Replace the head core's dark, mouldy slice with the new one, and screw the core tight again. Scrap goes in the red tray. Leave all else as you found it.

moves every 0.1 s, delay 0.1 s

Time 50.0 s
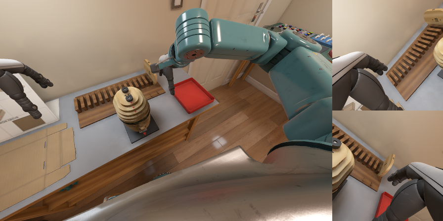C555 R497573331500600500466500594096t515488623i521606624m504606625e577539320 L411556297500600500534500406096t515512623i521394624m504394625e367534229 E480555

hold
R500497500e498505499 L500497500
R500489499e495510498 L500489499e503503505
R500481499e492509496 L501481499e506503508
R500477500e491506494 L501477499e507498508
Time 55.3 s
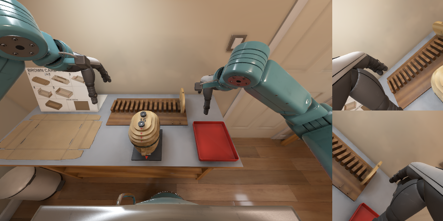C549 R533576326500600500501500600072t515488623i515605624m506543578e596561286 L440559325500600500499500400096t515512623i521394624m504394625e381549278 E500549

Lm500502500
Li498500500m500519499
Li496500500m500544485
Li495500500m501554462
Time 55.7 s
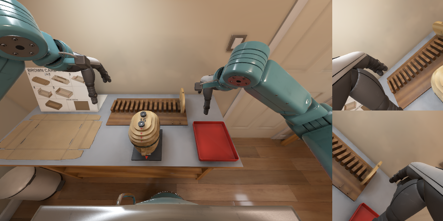C549 R533576326500600500501500600072t515488623i515605624m506544575e596561286 L440559325500600500499500400096t515512623i520394624m504407625e381549278 E500549

Lm502540457
Li498500500m502517470
hold
Lm500501494
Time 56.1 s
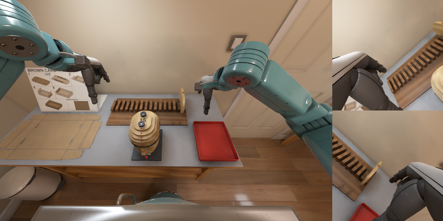C549 R533576326500600500501500600072t515488623i515605624m506544575e596561286 L440559325500600500499500400071t515512623i516396624m506456582e381549278 E500549

Lm500500495
hold
R500500500500499500500t500503501i500491502 L501500500500501500500t500497501i500503501
R499501498500496500500t500509502i500486502e506494498 L503502499500506500500t500491502i500508502e495496496
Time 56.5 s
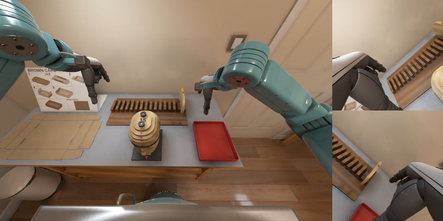C549 R533576326500600500501500600072t515488623i515605624m506544575e596561286 L440559325500600500499500400072t515512623i515394624m506456575e381549278 E500549

R498502497500492500500t500511501i500484501e511490496 L506504498500512500500t500489501i500511501e492494492
R498502496500488500500t500512500i500488500 L508505497500517500500t500488500i500513500e492498491
R497502495500485500500t500510500i500489500 L511506497500521500500t500490500i500511500
R496503494500482500500t500511500i500489500 L513507496500525500500t500489500i500512500
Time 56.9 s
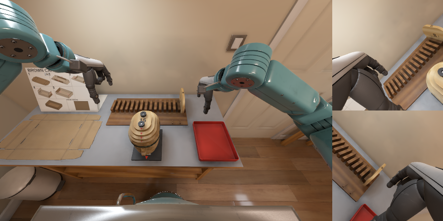C549 R532576325500600500490500599051t515500625i515588626m506544575e600558285 L442561324500600500484500401054t516500625i516407625m506456574e379548276 E500549

R496503493500481500500t500512500i500496500 L513508496500527500500t500488500i500513500
R496503493500480501500t500510500i500495500 L513508496500528499500t500489500
R496503493500480501500t500499500i500498500 L514508496500528499500t500492500
R495503493500480500500t500509499i501485498m500500498 L515508496500528500500t500498500
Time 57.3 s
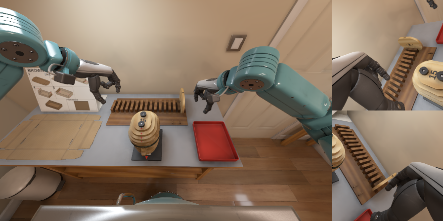C549 R530578322500600500460500591032t515514625i515578626m506544575e605559280 L449564322500600500443500418031t515486625i516423625m506456574e378552274 E500549

R496504493500480500500t500501500i500498500m500500499e504506494 L515508496500528500500t500498500
R496503493500480500500t500504500 L514508495500528500500i500504500
R496503493500480500500t500501500m500500501 L514508495500528500500t501489498i501513498m500500497
R496503493500480500500 L514508496500528500500t500496500i500503500m500500499
